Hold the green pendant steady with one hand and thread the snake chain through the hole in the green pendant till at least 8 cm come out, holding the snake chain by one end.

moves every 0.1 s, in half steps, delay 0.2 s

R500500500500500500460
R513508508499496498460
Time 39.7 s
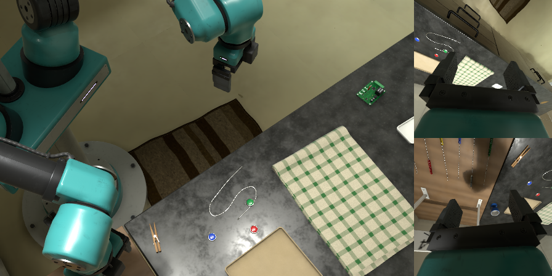C561 R451716300501600500548500587094 L511713408500600500549500587094

R533518523499490498460
R554530537499482496460
R570538549500476494466
R577542555500474494500
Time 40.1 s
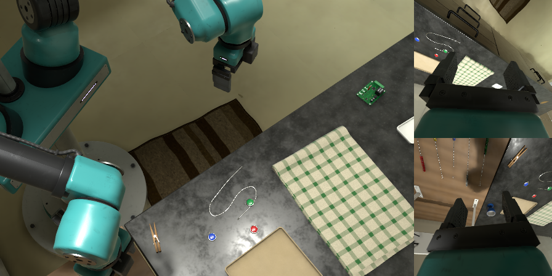C561 R455718303502600500544500590065 L511713408500600500549500587094

R579544557499474492500
R581546556499474492500
R581544556499474492500
R579542557499474492500
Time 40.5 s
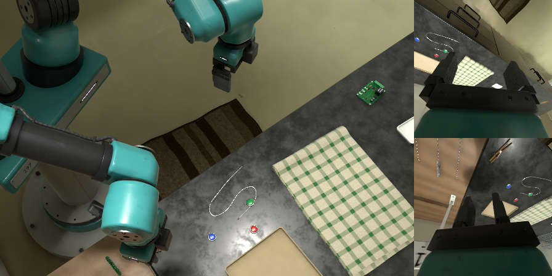C561 R472728315507600500525498597036 L511713408500600500549500587094

R580544558499474492500
R581544556499474492500
R581544556499474492500
R582546558499474492500
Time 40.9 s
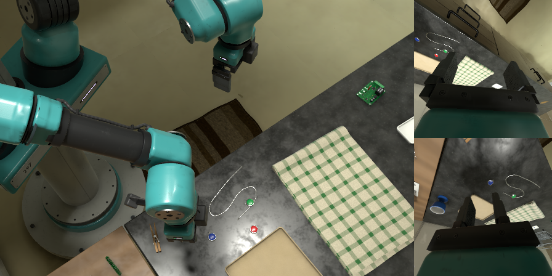C561 R487736326511599501508498600036 L511713408500600500549500587094

R579544557500474494500
R578544555500474494500
R579544557499474492500
R576552553499478492500
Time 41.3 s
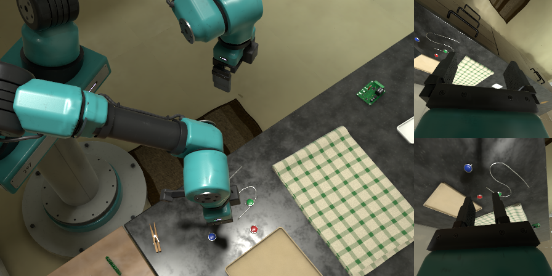C561 R507747340516599504486498599036 L511713408500600500549500587094

R566562548499486496500
R551560536499494498500
R533546525
R516526512
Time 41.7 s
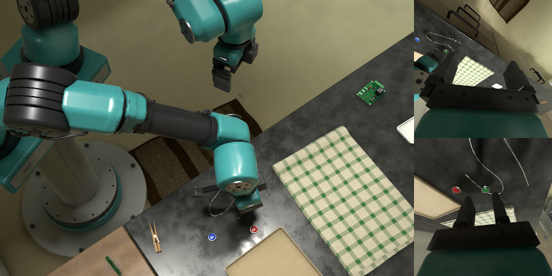C561 R522759352519598506472500596036 L511713408500600500549500587094

R506510504
hold
R499500498
hold
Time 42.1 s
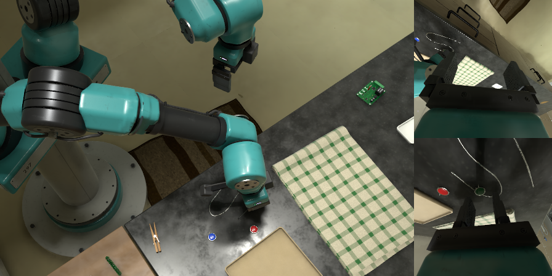C561 R526764354520598506472500596036 L511713408500600500549500587094

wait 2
R502504499
R501508497
R501510497500498500500
R501510497
R502510499
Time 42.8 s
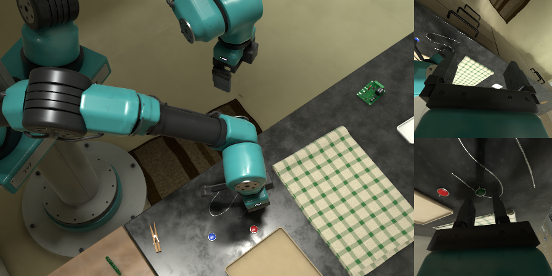C561 R526765354520598506472500596036 L511713408500600500549500587094

R500508500
R500508500
R500508500
R500510500
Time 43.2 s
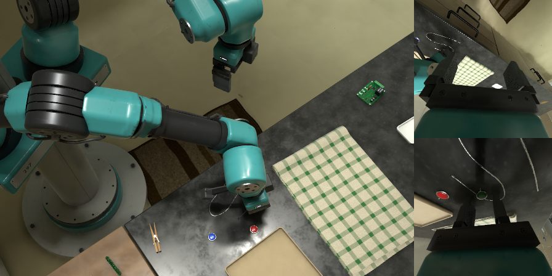C561 R526767353520598506471500596036 L511713408500600500549500587094

R500510500
R500500500
hold
hold
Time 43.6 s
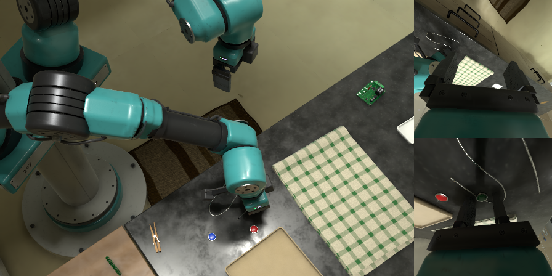C561 R526768353520598506471500596036 L511713408500600500549500587094

hold
hold
hold
R500500500500500500464
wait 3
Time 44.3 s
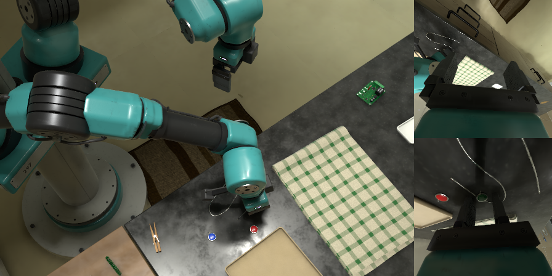C561 R526768353520598506471500596030 L511713408500600500549500587094

hold
hold
hold
hold
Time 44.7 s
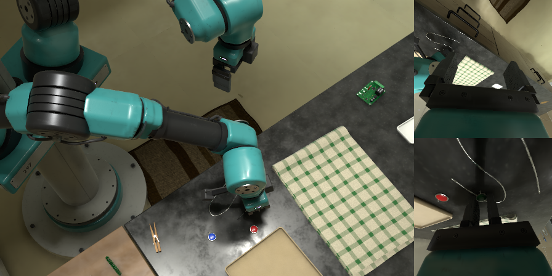C561 R526768353520598506471500596018 L511713408500600500549500587094

R495482497504502499500 L501508496500510500460
R489462493508504498500 L501516489500520500460
R477456482517510494500 L501522485500528500460
R466458473527514493500 L503528482500534500460
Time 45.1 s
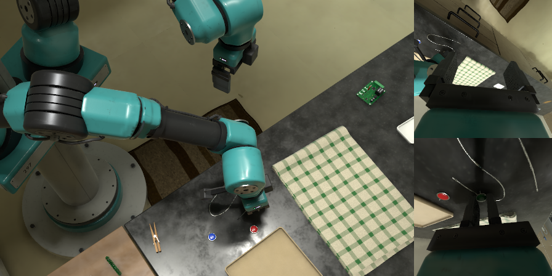C561 R525765353520598508472498596018 L511714407500600500553500585090

R460458467531516492500 L502530480500536500460
R461458470531516492500 L501530483500536500460
R459458469531516492500 L502530480500538500462
R460460469531516492500 L502530480500536500500
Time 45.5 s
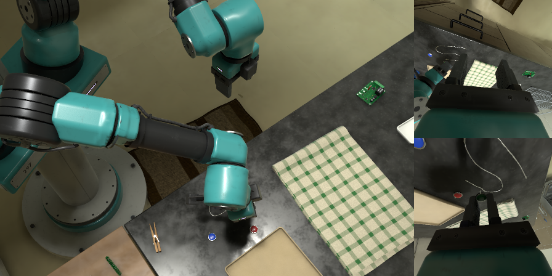C561 R518756347527593523481481596018 L512720404499600500572500569054

R463462470532516494500 L502528480500536500500
R466466473532514494500 L503528482500536500500
R474474477531514492500 L503528482499536498500
R480482483531516492500 L502530480499536498500
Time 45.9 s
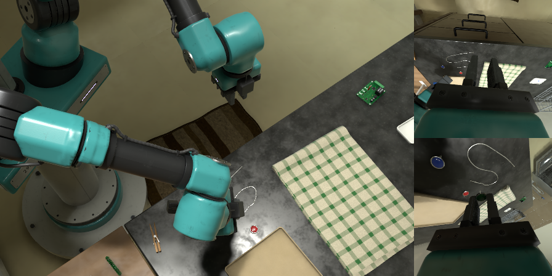C561 R510748341536584540491460591018 L512726399499600500589501546020

R483484487531516492500 L502530480500536500500
R483486487531516492500 L502530480500538500500
R486486488531516492500 L503530482500536500500
R486484488531516492500 L503528482500536500500
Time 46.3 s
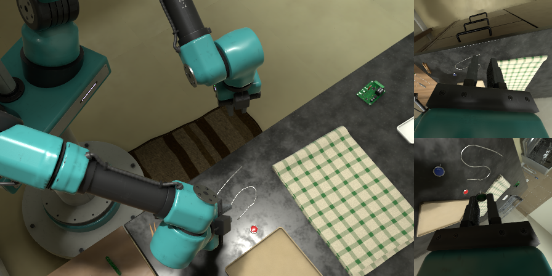C561 R505743337546571554499440580018 L513733395500600500598500520020

R485486486531516492500 L502530480500536500500
R485486486531514492500 L500528481500536500500
R485486486531514492500 L502528480500536500500
R484484484531516492500 L502530480500536500500
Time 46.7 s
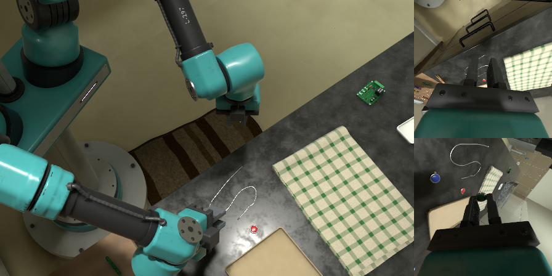C561 R502740334556554562504423564018 L513739391500600500600500492020

R484484484531516492500 L503530482499536498500
R485486486531516492500 L503528482499536498500
R482486485531516492500 L502528480500538500500
R484484484531516492500 L502530480500538500500
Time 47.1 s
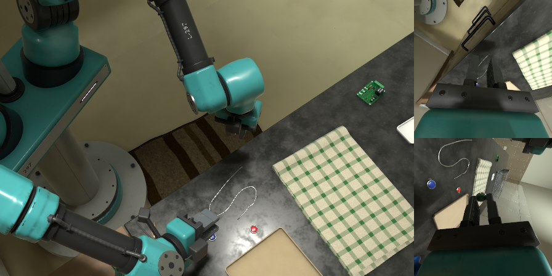C561 R499737331566536565505410544018 L514746387500600500594500465020

R484486484530516490500 L503530482500536500500
R484486484530516490500 L502532480500534500500
R484486482531516492500 L502546468500526500500
R484486482529514493500 L506556458500516500500
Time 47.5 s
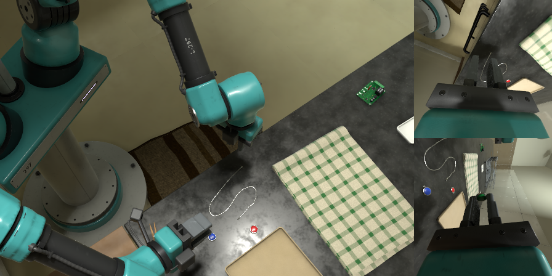C561 R496734328576517563504402522018 L514752383500600500580500441020

R487490487523510493500 L504554461
R493492492515508495500 L503538472
L501520485
L501506496
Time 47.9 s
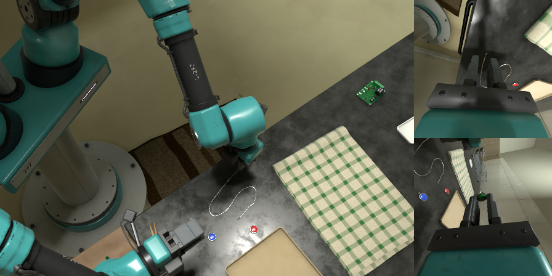C561 R493731325582501557500400502018 L515763375499600500574501433020

L500500500
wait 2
L500504500500502500500
L500508500500504500500
L500510500499504498500
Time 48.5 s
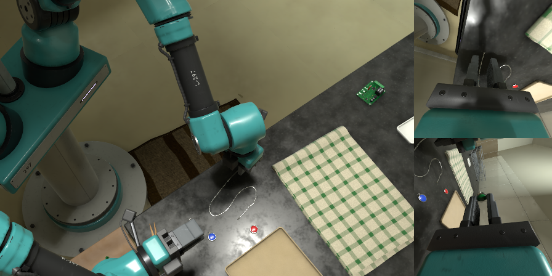C561 R493731324583500556500400501018 L515765374500600500574500433020

L500508500499504498500
L498510501500504500500
L497510499
L499508498500502500500
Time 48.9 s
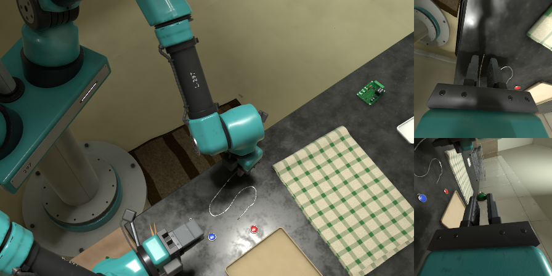C561 R493731324583500556500400501018 L515767374501600500572500430020

L500508500
L501510502
L500510500
L500508500
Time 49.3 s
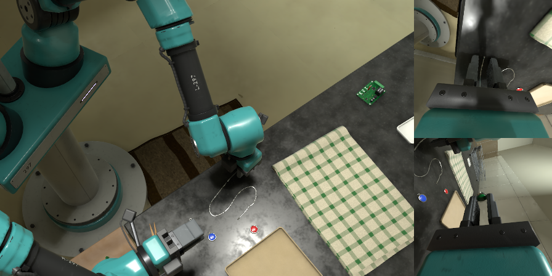C561 R493731324583500556500400501018 L515769374500600500571500429020

L500508500
L500510500
L499510498
L500500500
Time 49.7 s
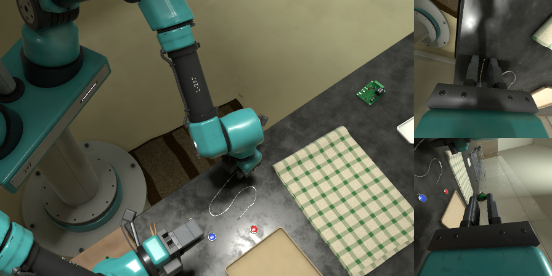C561 R493731324583500556500400501018 L515771374500600500571500429020

hold
hold
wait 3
L500500500500500500480
hold
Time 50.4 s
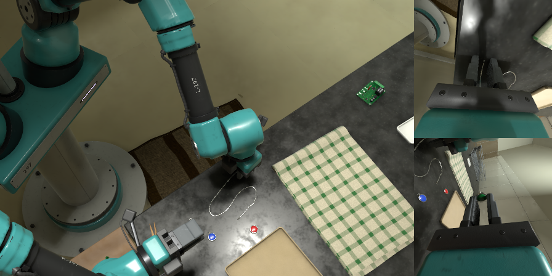C561 R493731324583500556500400501018 L515771374500600500571500429020

hold
hold
hold
hold
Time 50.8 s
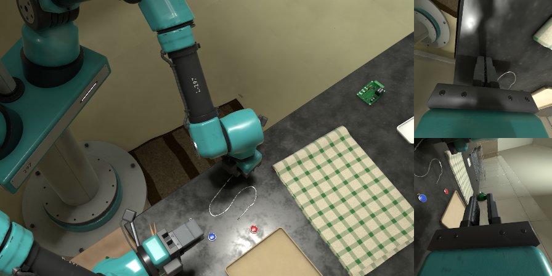C561 R493731324583500556500400501018 L515771374500600500571500429001

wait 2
L500474500
L497446497497500499500
L492420488495500497500
L485408480492498496500
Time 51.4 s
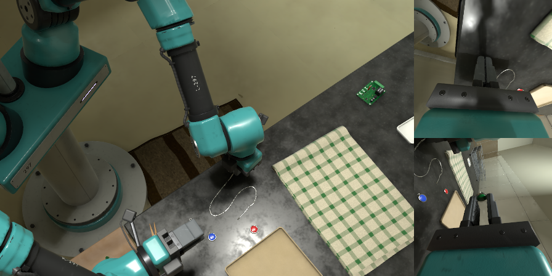C561 R493731324583500556500400501018 L515767374501600500571499429001

L481416473492498494500
L481436473492500496500
L482448470495500497500
L482446470494500496500
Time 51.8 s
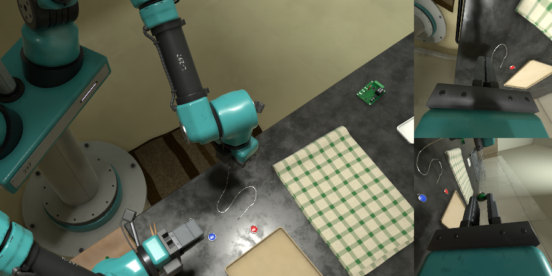C561 R493731324583500556500400501018 L512750369504600495571493430001

L477448467494500496500
L477450467495500497500
L476450464495498497500
L478448465492498496500
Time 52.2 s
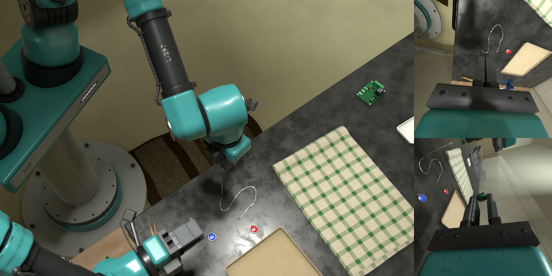C561 R493731324583500556500400501018 L507738362507599490571488430001

L476446464492500496500
L476448466495500497500
L476450464495500497500
L478450465494500496500
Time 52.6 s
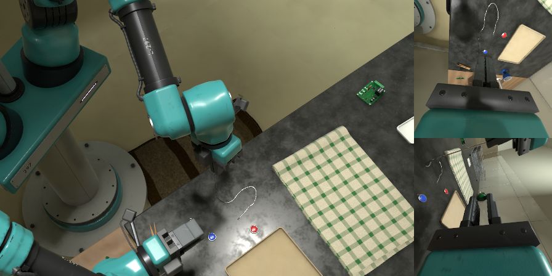C561 R493731324583500556500400501018 L502726354510599486571483432001

L479448469494500496500
L480446471492500496500
L481446474493498498500
L483444474495498497500
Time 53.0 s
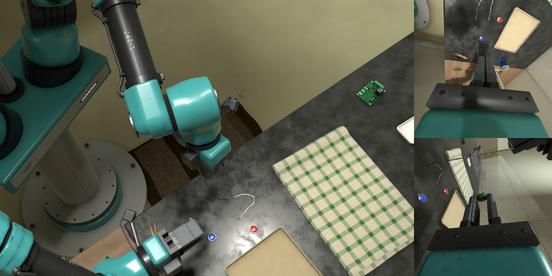C561 R493731324583500556500400501018 L497715347513598482570478432001

L484426476492500494500
L488410481489500493500
L493414490490498495500
L498430494492498496500
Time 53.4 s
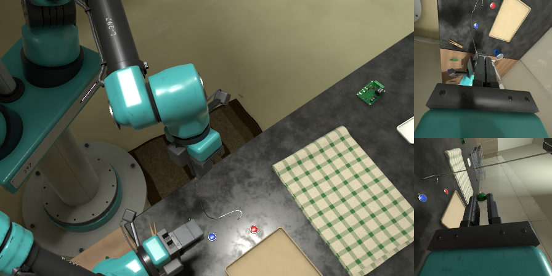C561 R493731324583500556500400501018 L494703342515596477570473434001

L500444500494500496500
L500454500494500496500
L500454500494500496500
L500454500495500497500
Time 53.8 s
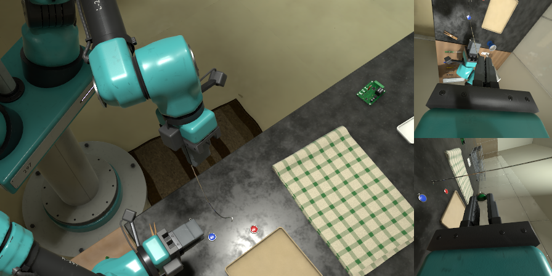C561 R493731324583500556500400501018 L493686341520594471569466436001

L501444502492500496500
L500432500492498494500
L500420500492498494500
L500414500490500495500
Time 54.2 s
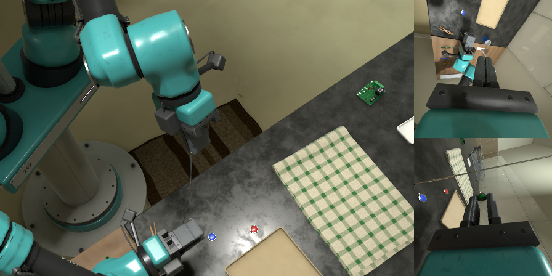C561 R493731324583500556500400501018 L493674341523592467568461439001

L501408502490500495500
L500410500492498494500
L500422500492498494500
L500440500
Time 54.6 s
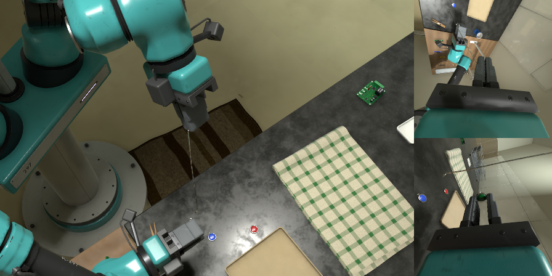C561 R493731324583500556500400501018 L493655341527588461567454442001

L500456500
L499466498
L500480500
hold
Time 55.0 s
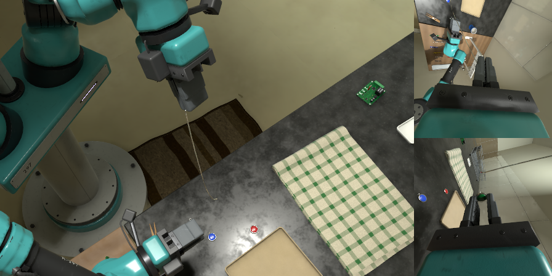C561 R493731324583500556500400501018 L493642341528586459567451444001

hold
hold
hold
hold
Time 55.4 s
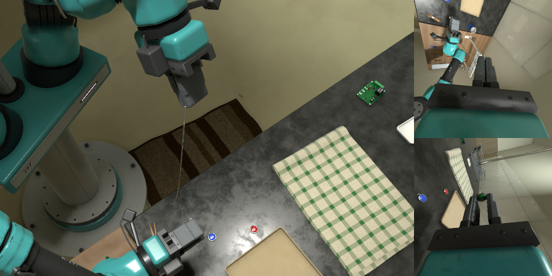C561 R493731324583500556500400501018 L493641341529586459567451444001

hold
hold
hold
hold
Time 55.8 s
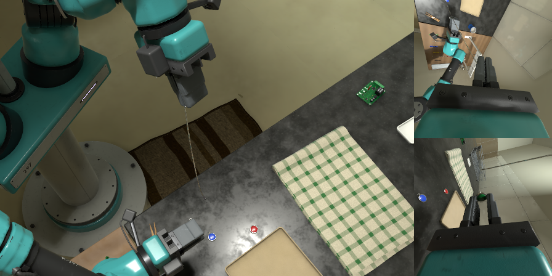C561 R493731324583500556500400501018 L493641341529586459567451444001

hold
hold
hold
hold
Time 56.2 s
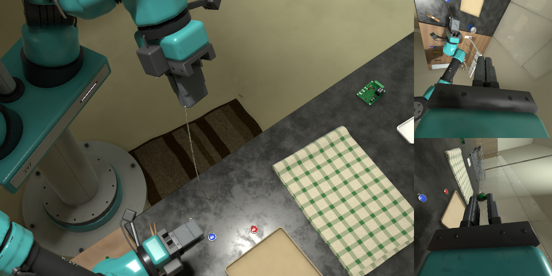C561 R493731324583500556500400501018 L493641341529586459567451444001

hold
hold
hold
hold
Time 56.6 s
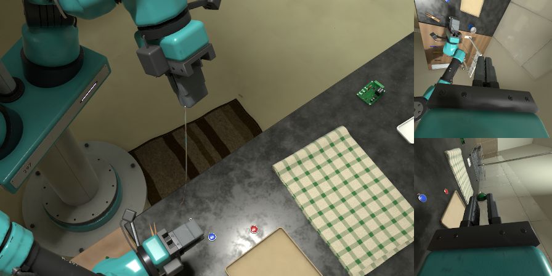C561 R493731324583500556500400501018 L493641341529586459567451444001

hold
hold
hold
hold
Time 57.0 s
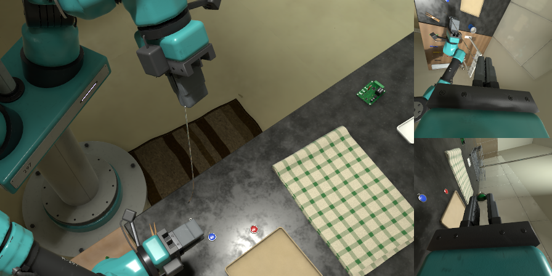C561 R493731324583500556500400501018 L493641341529586459567451444001

hold
hold
hold
hold
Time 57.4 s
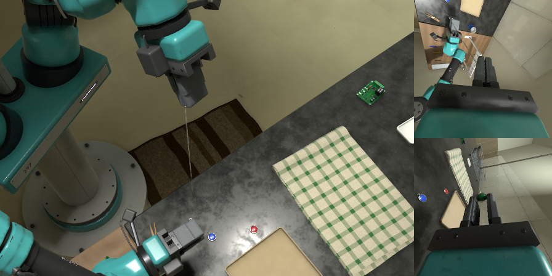C561 R493731324583500556500400501018 L493641341529586459567451444001

hold
hold
hold
hold
